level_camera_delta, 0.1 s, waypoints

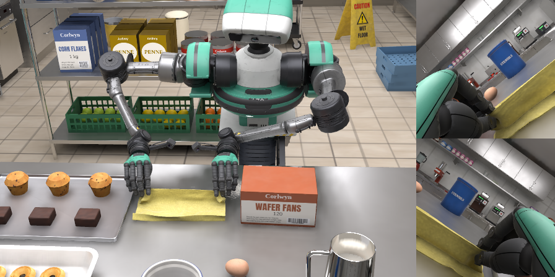R -211 835 1210, 10 67 -74, 5 -75 -66, 0, tips 15 42 126, 22 52 126, 4 49 126, -13 47 121, -28 49 109. L 2 838 1195, -4 67 -74, 13 74 66, 0, tips 15 -40 125, 22 -51 126, 4 -50 125, -13 -47 122, -27 -49 109. Camera 872, -2 48 88, 100 4 0

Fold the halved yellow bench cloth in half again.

R499491491501501499500t501516495i498490497m501496498r500501501l500501500 L499489495500501500500t502484495i498509497m501502499r500499500l500500500
